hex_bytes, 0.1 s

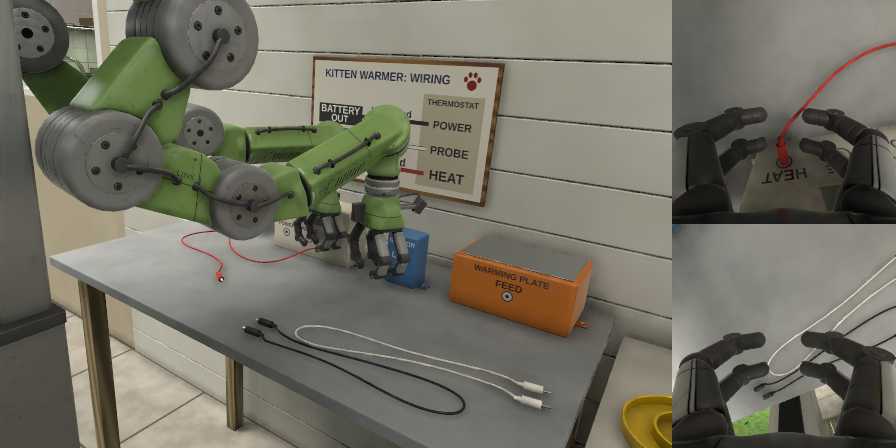R 89 354 838, 0 100 0, 41 0 -91, 34, tips 18 -26 131, 18 25 130, -18 25 130, -18 -25 130. L -25 413 1107, -7 100 -7, -68 0 74, 34, tips 18 25 131, 18 -25 131, -18 -25 131, -18 25 130. Base. Camera 466, 1 30 95, 100 -5 0

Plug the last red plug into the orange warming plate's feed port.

800800800800800800BA780080080080080080080080080080080080080C8037D1800800800BB0800800800800800800800800800800800800800800800
